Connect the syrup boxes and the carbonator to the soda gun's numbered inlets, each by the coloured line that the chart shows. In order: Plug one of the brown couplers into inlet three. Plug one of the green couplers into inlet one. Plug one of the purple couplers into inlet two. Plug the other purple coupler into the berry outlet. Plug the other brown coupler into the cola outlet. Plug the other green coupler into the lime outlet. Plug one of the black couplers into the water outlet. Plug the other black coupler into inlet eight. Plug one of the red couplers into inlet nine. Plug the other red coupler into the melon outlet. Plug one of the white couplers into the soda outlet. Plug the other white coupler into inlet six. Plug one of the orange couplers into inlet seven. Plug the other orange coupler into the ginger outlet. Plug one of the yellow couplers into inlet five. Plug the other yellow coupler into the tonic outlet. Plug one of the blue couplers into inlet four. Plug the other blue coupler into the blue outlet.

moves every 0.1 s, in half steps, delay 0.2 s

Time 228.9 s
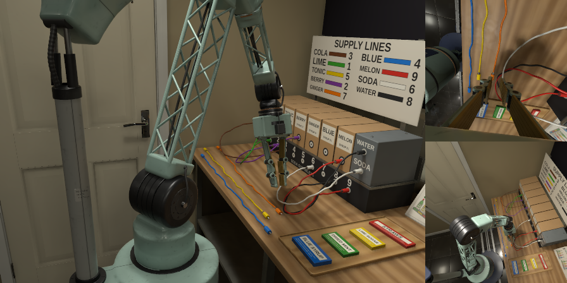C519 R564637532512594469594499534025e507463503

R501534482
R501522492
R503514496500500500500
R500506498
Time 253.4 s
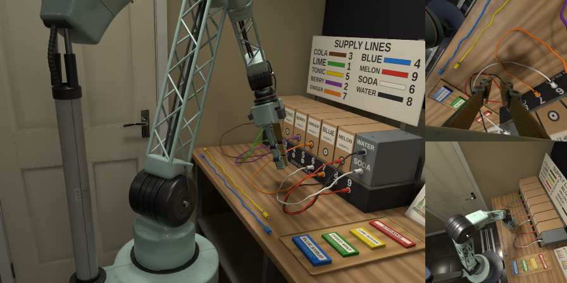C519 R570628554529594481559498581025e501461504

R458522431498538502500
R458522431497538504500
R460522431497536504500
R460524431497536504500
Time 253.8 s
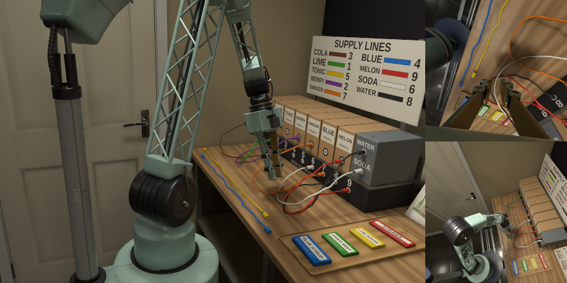C519 R561632539522594474579498561025e500460501

R463536434498534502500
R472546441498528502500
R486542461498516502500
R499530482
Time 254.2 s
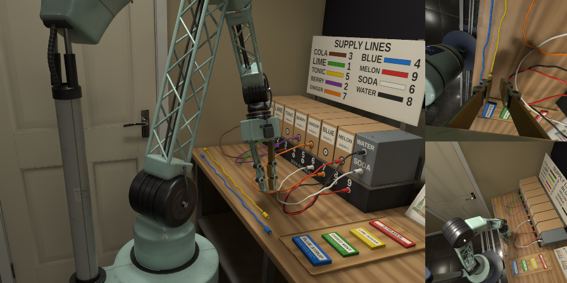C519 R552639524514594469592499538025e501460499

R501520492
R501512496
R500506498
R500504498
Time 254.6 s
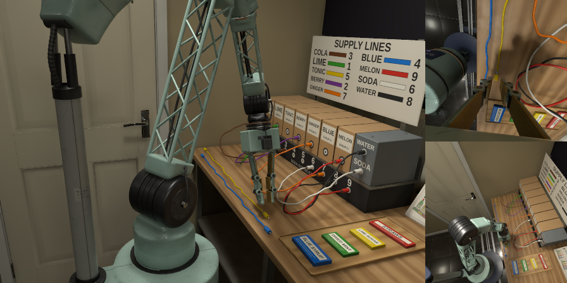C519 R550646518511594468595499531025e506462502

R500502500
hold
hold
hold
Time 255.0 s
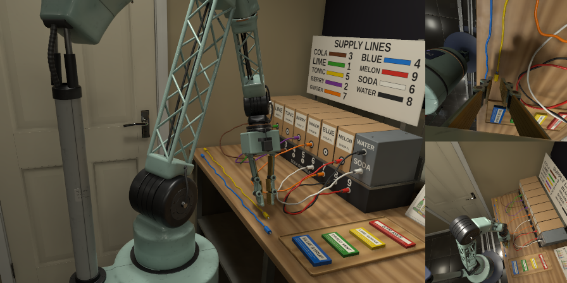C519 R551647518511594467595500531025e507463503

R500522500
R500542498500498500500
R502546498
R498534498
R500522500
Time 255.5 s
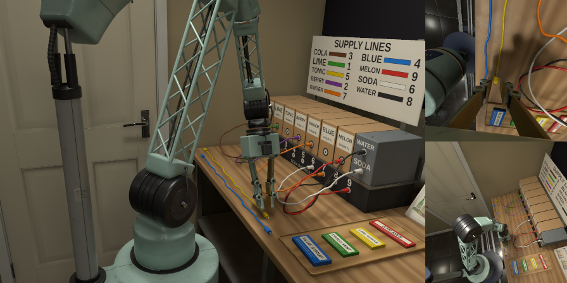C519 R551652518511594467595500532025e511465507

R500510500502498500500
R500504500
hold
hold
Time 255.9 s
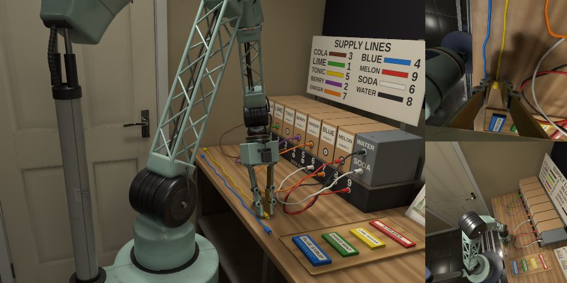C519 R551657518511594467595500533025e514468512

R500502500500500500490
R500502500500500500490
R500502500500500500490
hold
R500502500500500500484
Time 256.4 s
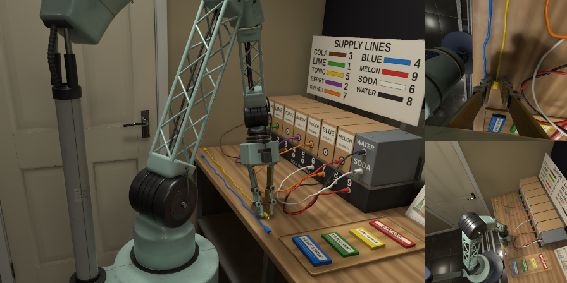C519 R551657518511594468594500533025e514467512

R500500500
hold
hold
hold
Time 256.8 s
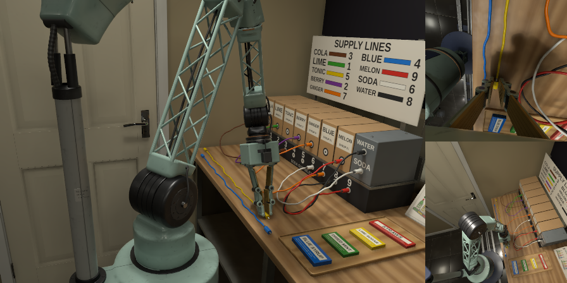C519 R551657518511594468594500533015e514468512

hold
R500476500
R500450502
R501422508500496500500
R507410519498492500500
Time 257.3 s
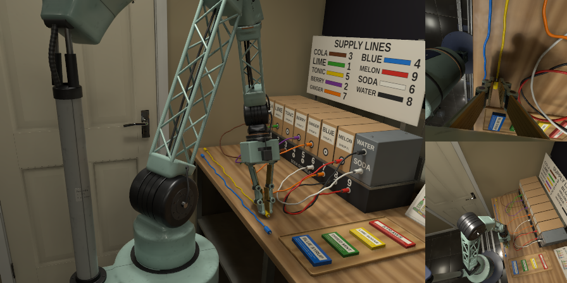C519 R551654518511594468594500533014e513466510

R511404532498486502500
R517408547498480502500
R518412555498476500500
R519414560498474500500
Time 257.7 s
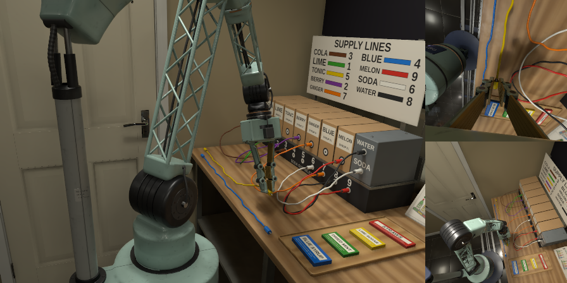C519 R552634523514594470591500541014e500459495

R522420566498470500500
R525428573498466500500
R527442577500464500500
R528456579500464500500
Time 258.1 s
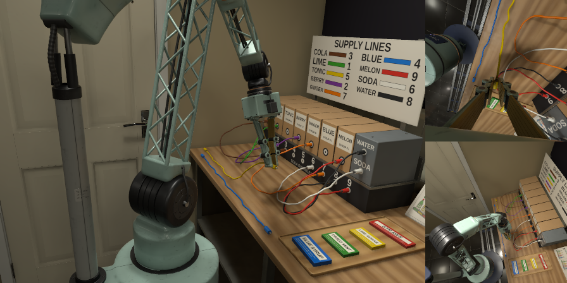C519 R557615537520594473580500560014e491456488

R530468581500464498500
R528478581502462498500
R528486579502462498500
R528494579504462499500
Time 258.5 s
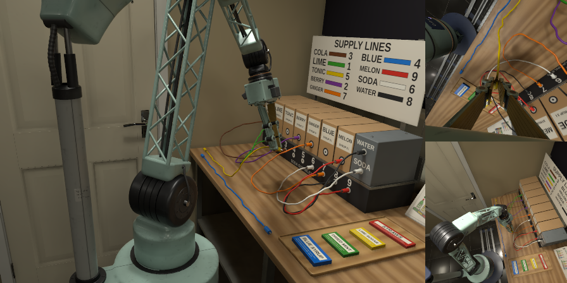C519 R563606554526594478561502579014e491456491

R528500581504462499500
R528500581504462499500
R528504581504462499500
R530506581504462499500
